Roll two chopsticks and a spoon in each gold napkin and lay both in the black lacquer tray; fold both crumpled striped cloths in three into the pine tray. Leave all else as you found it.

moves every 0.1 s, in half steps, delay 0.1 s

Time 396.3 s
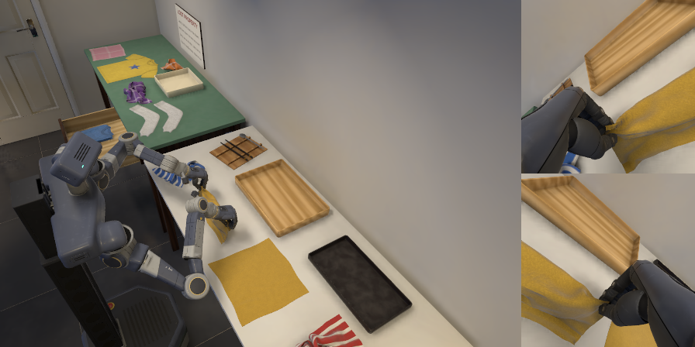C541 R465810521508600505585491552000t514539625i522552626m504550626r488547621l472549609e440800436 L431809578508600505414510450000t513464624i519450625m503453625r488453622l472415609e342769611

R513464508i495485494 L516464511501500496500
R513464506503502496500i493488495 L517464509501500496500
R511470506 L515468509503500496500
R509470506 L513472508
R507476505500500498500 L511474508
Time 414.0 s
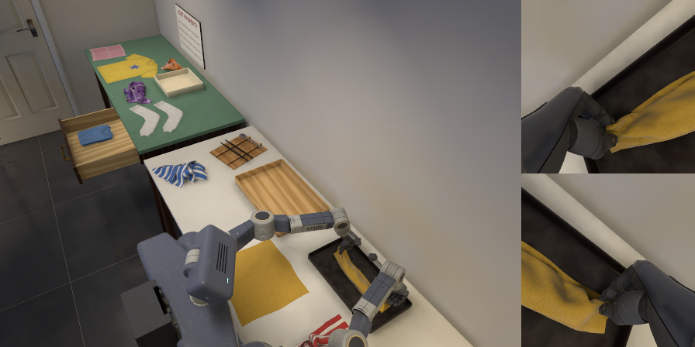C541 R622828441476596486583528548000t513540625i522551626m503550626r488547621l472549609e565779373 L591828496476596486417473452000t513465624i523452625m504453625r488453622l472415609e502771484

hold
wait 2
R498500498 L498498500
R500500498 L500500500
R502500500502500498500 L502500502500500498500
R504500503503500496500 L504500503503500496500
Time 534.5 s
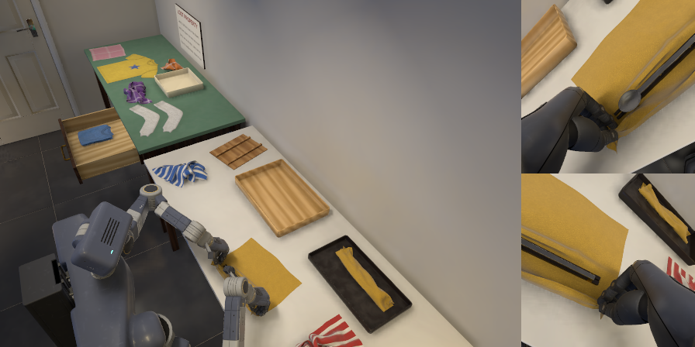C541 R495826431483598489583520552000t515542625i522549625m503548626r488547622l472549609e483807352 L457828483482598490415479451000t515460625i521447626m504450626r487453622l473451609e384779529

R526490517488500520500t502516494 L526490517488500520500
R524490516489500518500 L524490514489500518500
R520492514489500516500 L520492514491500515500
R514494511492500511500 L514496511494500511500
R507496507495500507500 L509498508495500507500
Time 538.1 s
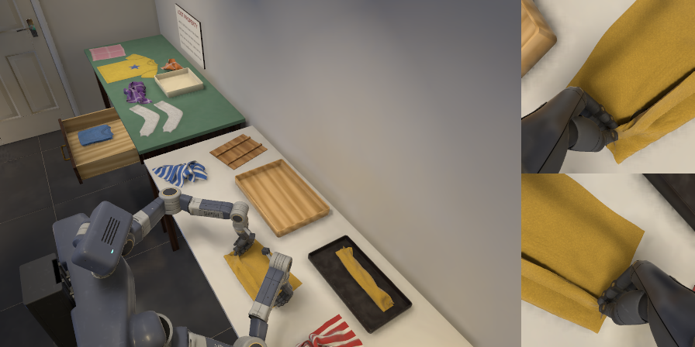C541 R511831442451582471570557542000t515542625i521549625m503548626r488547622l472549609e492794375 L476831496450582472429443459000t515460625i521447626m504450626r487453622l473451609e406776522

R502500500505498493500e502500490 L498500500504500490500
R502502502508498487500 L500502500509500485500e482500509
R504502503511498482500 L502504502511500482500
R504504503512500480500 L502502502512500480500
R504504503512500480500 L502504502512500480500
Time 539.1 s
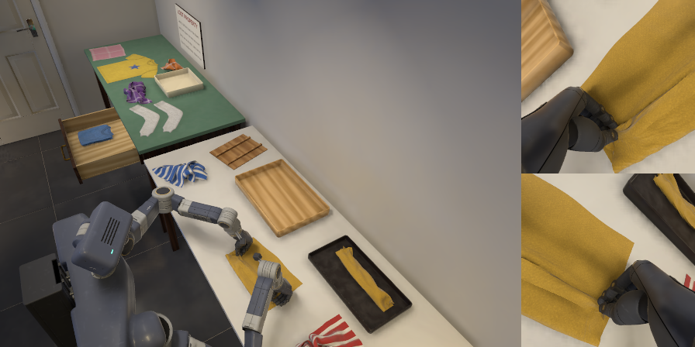C541 R514834444471594482579534550000t515542625i521549625m503548626r488547622l472549609e490799367 L478833498470594483419466453000t515460625i521447626m504450626r487453622l473451609e398778525

Rt502513495i499494497m501496497r499501500l500501500 Lt502484494i500509496m501504497r500499500l499499500
Rt501503498i500502500m501504499r499508500l499505500 Lt501494497i500501499m500497499r500492501l499494501
Rt501491500i500511501m500512499r500512500l500514500 Lt500506499i500490500m500488500r500483502l499484501
Rt500487500i501513500m500512499r500515500l500516500 Lt500511499i499487500m500487499r500488500l500485500
Rt501488500i500513500m500512500r500511500l502508500 Lt500513500i500489499m500489500r501492499
Rt500494500m500506500r500506500l501505500 Lt500507500i500496499m500495500r500496499l501495499
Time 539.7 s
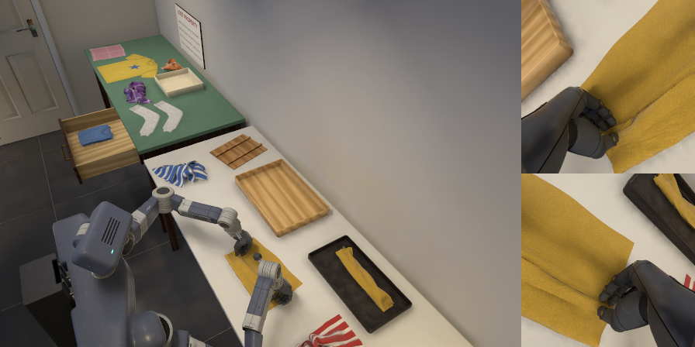C541 R514833444471594482579535550012t515533624i522559626m504560625r487561622l472564609e490799367 L478833498470594482419466453013t515466624i521437626m504439625r487439622l472436610e398778525

Ri499504500
Lr500498500
Rl500501500
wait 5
R500498498500500498500 L500496500502500498500
R502494500501500496500 L500494500
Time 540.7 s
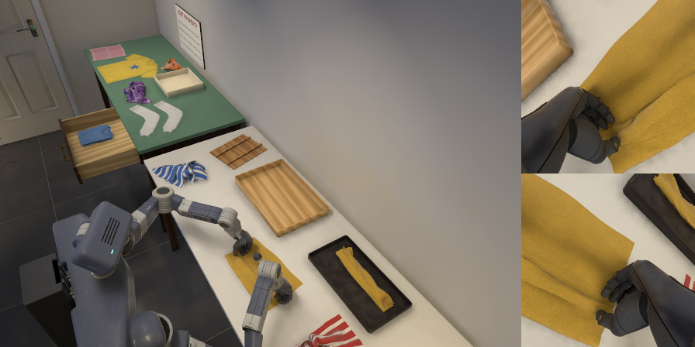C541 R514833444471594482579534550020t515529624i521564625m504564625r487565622l473566609e490799367 L478833498470594483419466453020t515471624i521435625m504436625r488435622l472433609e398778525

R502488500503500496500 L502490502503498496500
R502484502505500495500 L504486503503498494500
R502484502505498493500 L504482503505498493500e497488504
R504482503505498493500 L504482503506500491500e497486504
R506482503505498493500 L503484505503498492500
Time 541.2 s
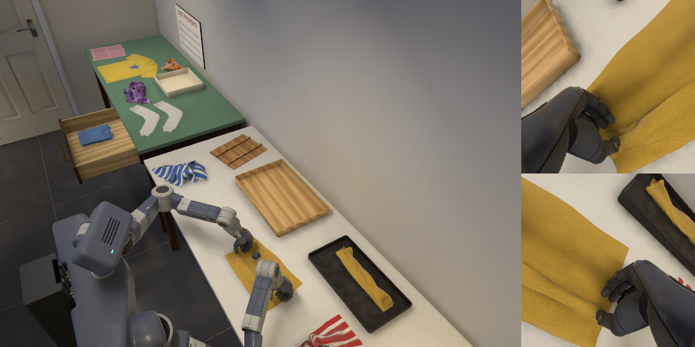C541 R515830445476596485580529552020t515529624i521564625m504564625r487565622l473566609e490799366 L479830499475596486418471451020t515471624i521435625m504436625r488435622l472433609e398777526

R508484503505498493500 L503484505503498492500
R509486506503498492500 L505484507506498491500
R511486508506498491500 L507486509506498491500
R514488513506496491500 L508488512506496491500
R520488516506494491500 L510486514506496491500
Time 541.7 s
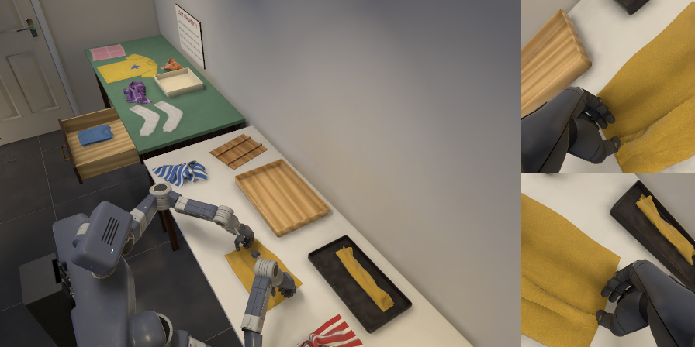C541 R518826447483598489581520555020t515529624i521564625m504564625r487565622l473566609e491798366 L481827501483598489417480448020t515471624i521435625m504436625r488435622l472433609e396775527

R521486518508494489500e506490503 L509486516508496491500
R521486518508494489500e506490501 L509488518508494491500
R520488516508494491500 L507490515506494491500
R518492515505494493500 L506490513504496490500
R512494510505496495500 L504492511503498494500
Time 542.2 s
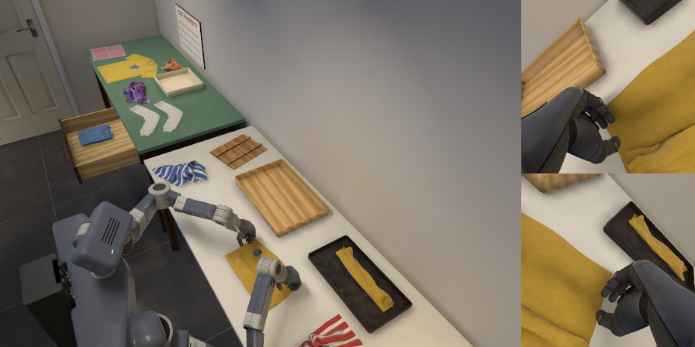C541 R525824452492600494579510560020t515529624i521564625m504564625r487565622l473566609e492796366 L485824506492600494418490444020t515471624i521435625m504436625r488435622l472433609e395774527

R507494505 L501496506503498496500
R504496503502500498500
R500498500
L500498498
hold
Rt500496500i500504500m500504500r500505500l500505500 Lt500505500i500495500m500495500r500495500l500495500
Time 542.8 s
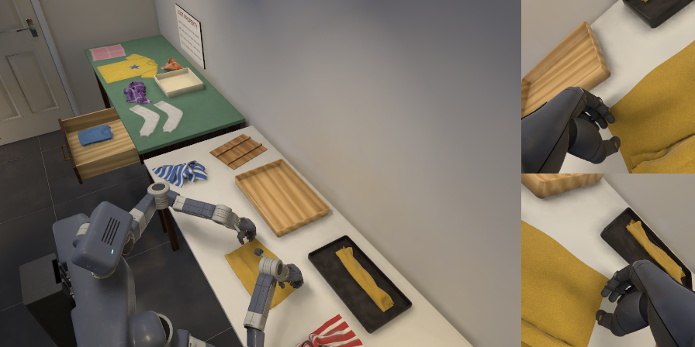C541 R527823454494600496579507561020t515529624i521564625m504564625r487565622l473566609e492796367 L485823507494600496418493443020t515471624i521435625m504436625r488435622l472433609e394775527

R502502502t500493500i500506500m500507500r500507500l500507500 L500500502t500506500i500494500m500493500r500493500l500494500
R505504507500500498500t500494500 L503504505502498498500
R512506512503500496500i500503500 L507508509
R515510517503500496500 L510510514503498496500
R519512519503500496500 L513512516503496496500e507502497
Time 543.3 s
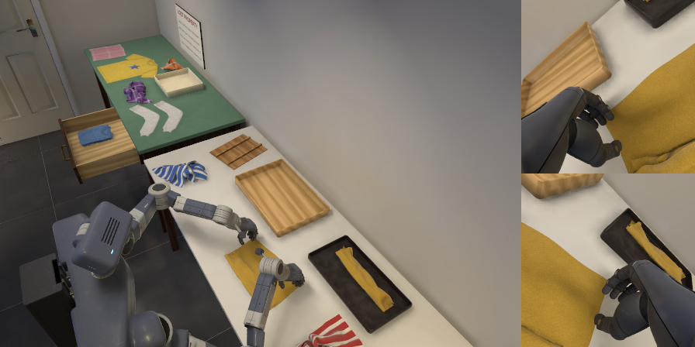C541 R528824455495600497579506561033t515523624i521570625m504571625r487571622l473573609e492796368 L486824508495600497419494442032t515477624i521430625m504429625r488429622l472427609e395775527

R521514520503500494500 L515514517503496496500
R521514520503500494500 L513514516503496494500
R517516517503500496500 L512516514503496496500
R514514513505500497500 L508516512502496498500
R509514510 L507514507502498498500
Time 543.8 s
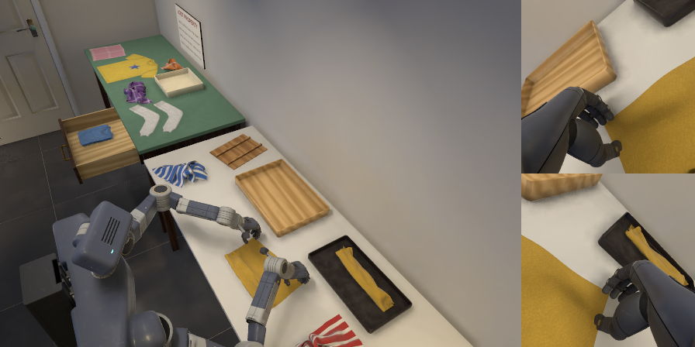C541 R534828461499600499579502562033t515523624i521571625m504571625r487571622l473573609e491796372 L491828513498600499421498439033t515477624i521429625m504429625r488428622l472427609e396777526

R504514503 L502512502
R498512500 L498512498
R498514498 L498514498
R498514498 L498514500
R498512498 L498512500
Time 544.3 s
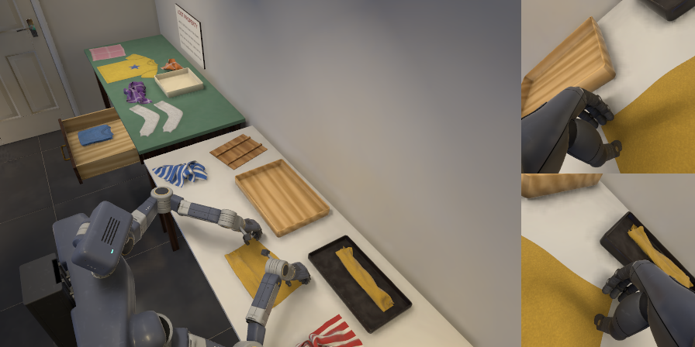C541 R535832462500600500579500562033t515523624i521571625m504571625r487571622l473573609e490798372 L492832514499600500421499438033t515477624i521429625m504429625r488428622l472427609e396779526

R498510498 L498510500
R498508498 L498508498
R498506498 L498506498
hold
R500502500
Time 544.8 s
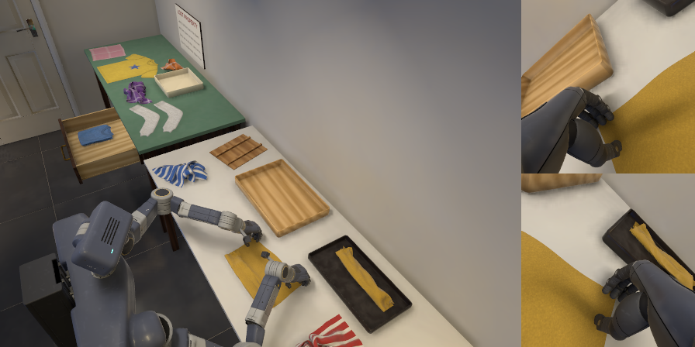C541 R535835462500600500579500562033t515523624i521571625m504571625r487571622l473573609e489799372 L492835514499600500421499438032t515477624i521430625m504429625r488428622l472427609e396781525

R500502500
Li500500501
Rt500504500i500496500m500496500r500495500l500496500 Lt500496500i500502500m500504500r500505500l500504500
Rt500505500i500495500 Li500504500l500505500
Rt500505500i500495500m500496500r500495500l500496500 Lt500496500i500505500m500505500r500506500l500505500
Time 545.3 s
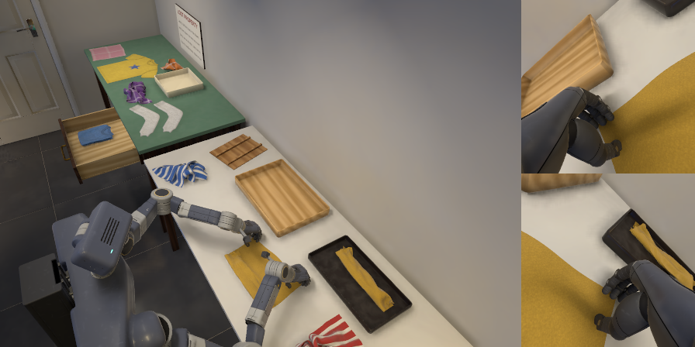C541 R535835462500600500579500562031t515524624i521569625m504569625r487569622l472571609e490799372 L492835514500600500421500438029t515475624i521430625m504431625r488431622l472429609e396781525

Rt500505500i500495500m500496500r500495500l500495500 Lt500497500m500505500r500506500l500505500
Rt500504500i500495500m500496500r500495500l500495500 Lt500497500i500504500m500505500r500506500l500505500
Rt500504500i500495500m500496500r500495500l500494500 Lt500497500i500504500m500505500r500506500l500505500
Rt500504500i500495500m500496500r500494500l500494500 Lt500497500i500504500m500505500r500506500l500505500
Rt500505500i500495500m500496500r500495500l500494500 Lt500497500i500504500m500505500r500506500l500504500
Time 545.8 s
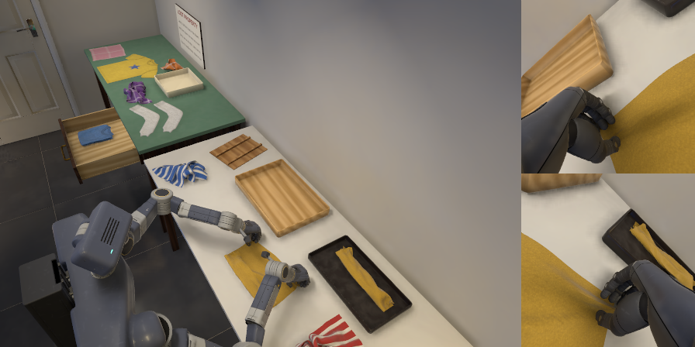C541 R535835462500600500579500562018t515529624i521561625m504563625r487561622l472563609e490799372 L492835514500600500421500438017t515470624i521437625m504438625r488440622l472437609e396781525

Rt500505500i500495500m500495500r500494500l500494500 Lt500497500i500504500m500505500r500506500l500505500
Rt500505500i500494500m500495500r500494500l500494500 Lt500496500i500504500m500505500r500506500l501505500
Rt500505500i500494500m500495500r500494500l500494500 L498502500500500500500t500496500i500504500m500505500r500506500l501505500
Rt500505500i500494500m500495500r500494500l501494500 Lt500496500i500504500m500505500r500506499l500505500
Rt500506500i500494499m500495500r500494500l501494500 Lt500496500i500504500m500505500l500504500
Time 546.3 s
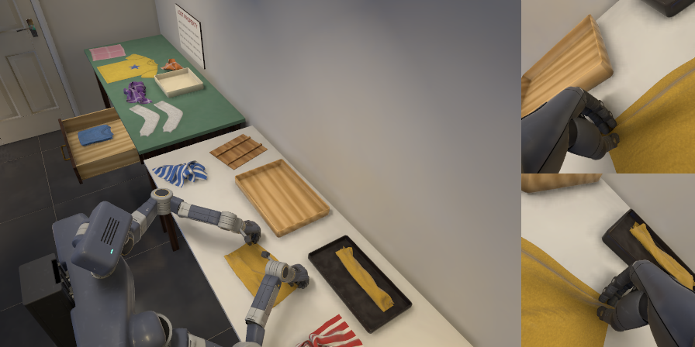C541 R535835462500600500579500562004t515536625i521553626m504556625r487552622l472554610e490799372 L492835514500600500421500438005t515465624i521444625m504446625r487449622l473445609e396781525

Rt500506500i500495499m500495500 L498502498t500496500i500504500m500505500l500505500
Rt500507500m500495500 Lt500496500i500504500m500505500r500501500l500504500
Rt500502499m500495500 Lt500495500i500504500
Rt500508497i499495498m500499499 Lt500495500i500504500
Rt501513495i499492497m501499498 Lt500496500i500505499
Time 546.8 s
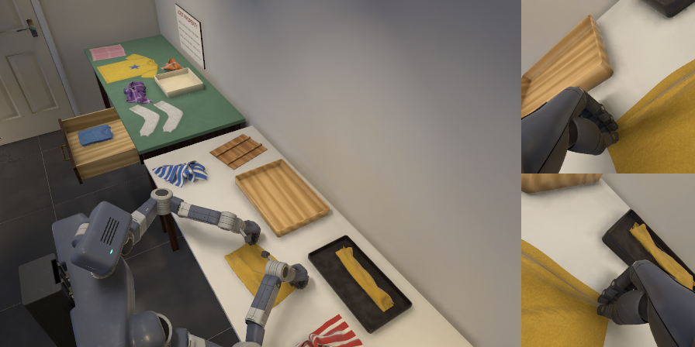C541 R535834462500600500579500562000t515538626i522551626m504549626r487547622l473549610e490799373 L492835514500600500421500438000t515462625i521448626m504452626r487453621l472451609e396781525

Rt501516495i499491497m501499499 Lt500493498i500503499m500502499
Lt501488496i499506498m500503498
Lt501486495i499507497m501504498
hold
hold
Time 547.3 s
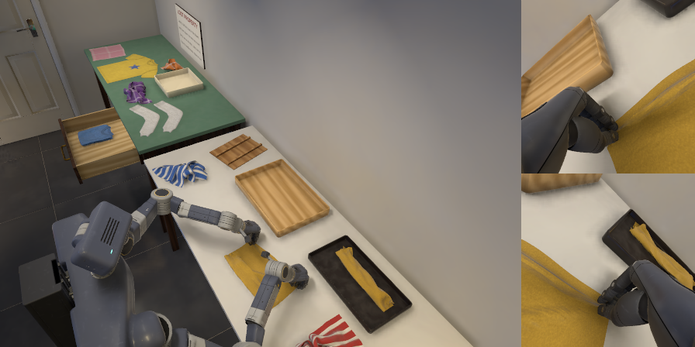C541 R535835462500600500579500562000t515538625i522550626m505550625r487547622l473549610e490799373 L492835514500600500421500438000t515461625i521449626m504453626r487453621l472451609e396781525

hold
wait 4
R498500498t502519494i498490496m500497498e505494497 L496500497t501483494i499510497m500505498
R496496497t502519493i498489496 L496498497e500494502
R493490495500500498500 L495492495502502498500e497490504
R491482492503502496500t502519493m500496498 L493486495503502496500t501482493
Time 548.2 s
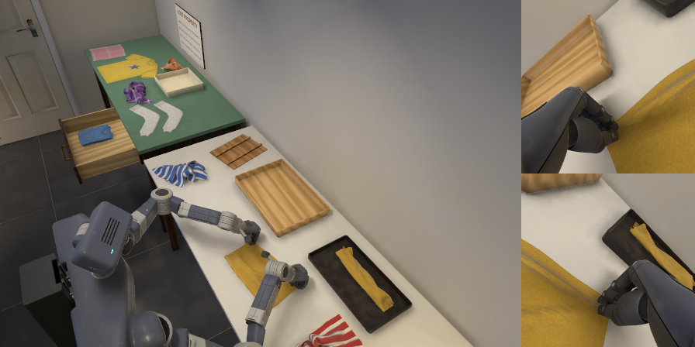C541 R535834462500600500579500562000t515539625i521551626m504550625r487547622l473549610e490798372 L492835514500600500421499438000t515461625i521449626m504453626r487453621l472451609e396780525

R489478492503502496500 L491480492503500496500
R487476492503500496500 L489478492503500496500
R487476492503502496500 L490480490503502496500t501483494
R486478489503502496500 L490480490503502494500
R482480487505500495500 L488482488505502493500
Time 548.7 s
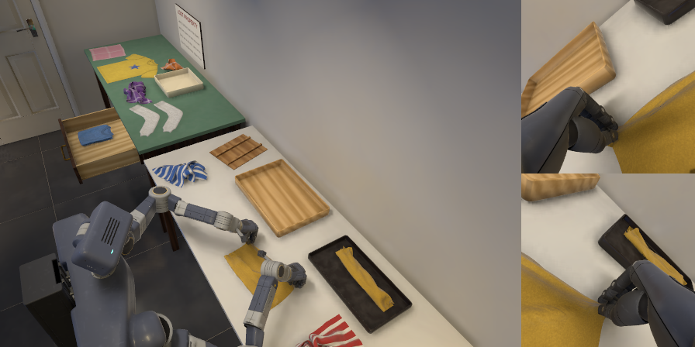C541 R533829461503600502580496560000t515539625i521551626m504550625r487547622l473549610e490798369 L490830512503600502421503439000t515460625i521448626m504452626r487453621l472451609e394779527

R478480484505502493500 L482482485505502493500
R473478479508502491500 L477482482508502491500
R468476476508502489500 L473482479508504489500e477498506
R462478471508502487500 L470482477510504488500e475500506
R460478471511502486500 L470482477511502486500e475506504
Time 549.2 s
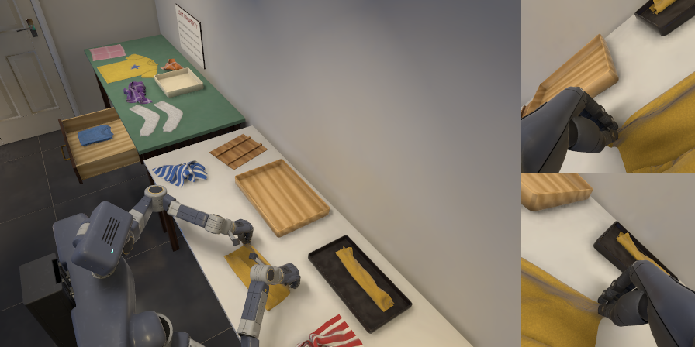C541 R527823456511599508580486559000t515539625i521551626m504550625r487547622l473549610e488802363 L485825509511599508420514442000t515460625i521448626m504452626r487453621l472451609e388779528

R460480471511502486500 L470484477511502486500e475510504
R462480471510502488500 L470486477511504486500e475508502
R466482474508502487500 L473488479508504487500
R471486479506502489500 L477490482508502491500
R478492484505500493500e489510482 L482492487505500493500
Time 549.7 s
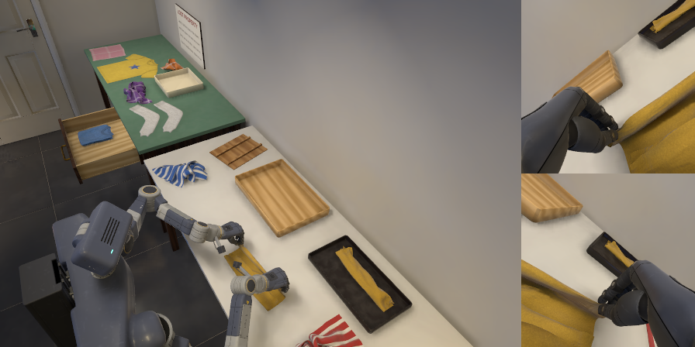C541 R517818449524596517578470555000t515539625i521551626m504550625r487547622l473549610e481809354 L478821503525595517421530446000t515460625i521448626m504452626r487453621l472451609e381781529

R488494490503500496500 L489494492503500494500
R493496493502500498500 L495496495
R496498497
hold
hold
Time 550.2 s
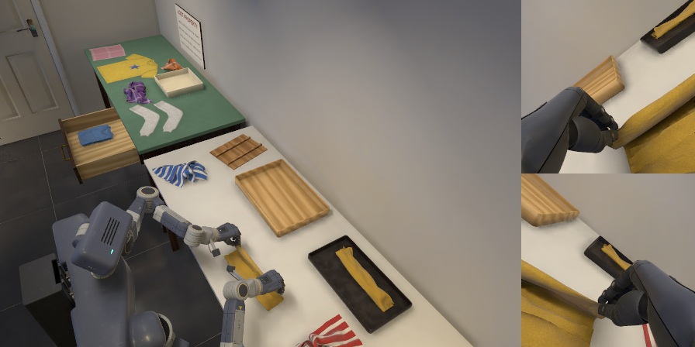C541 R514816447528594520577466554000t515539625i521551626m504550625r487547622l473549610e479811351 L475820501528594519422534447000t515460625i521448626m504452626r487453621l472451609e380782529

L498500500
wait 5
R495500495500500498500 L495500495
R489502492501500496500 L491502492503500496500
R482506487503502494500 L484504489505500495500
R475510481505502495500 L478506486505502495500
